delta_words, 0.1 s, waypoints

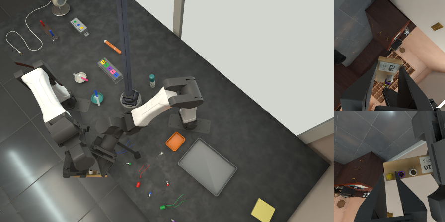R -328 908 126, -21 83 -52, 96 27 3, 23. L -241 957 111, -51 30 -81, 26 -84 -48, 43. Camera 1896, 0 93 36, 100 0 0

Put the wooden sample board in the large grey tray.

R close 17 L right 0 cw 1 close 5
